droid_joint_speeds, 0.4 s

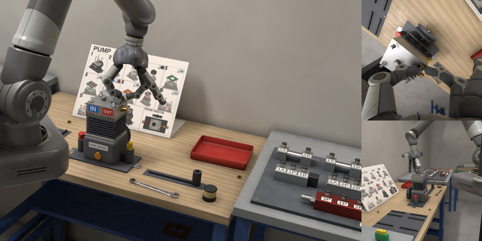R joints -26 20 7 108 -20 72 24, 444 255 999, -16 -5 -99, 97 -20 -14, 13, tips 0 -19 158, 30 123 158, 0 17 160, -30 124 158. Torso joints 747. Base. Camera -183 -1186 1596, 47 79 -39, 88 -47 9

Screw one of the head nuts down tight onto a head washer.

[0.28, 0.03, 0.34, -0.01, -0.13, 0.01, -1.88, 0.92, 0.000, 0.000, 0.000, 0.000, 0.000, 0.000, 0.000, 0.000, 0.000, 0.000, 0.002, -0.001, 0.000, 0.000, 0.000, 0.000]
